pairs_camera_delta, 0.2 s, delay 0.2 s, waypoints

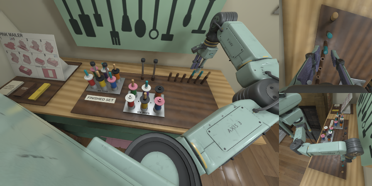R 365 -158 599, 0 62 78, 9 78 -62, 30. Base. Head 26 52. Camera 514, 0 -62 -79

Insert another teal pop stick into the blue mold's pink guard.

position x=-1 y=+17 z=+22 rotation rx=+0.4 ry=-0.5 rz=-0.2 grip=-30 | base forward=+0 left=+0 turn_left=+0.0
